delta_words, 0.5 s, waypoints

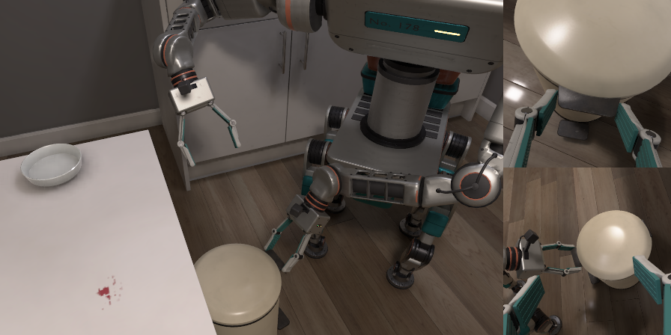R -96 654 821, 36 78 -51, -90 16 -40, 110. L 73 958 737, -51 80 -32, -54 0 84, 74. Camera 1319, 0 65 76, 100 0 0

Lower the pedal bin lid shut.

R down 1 L left 2 down 4 near 2 open 23
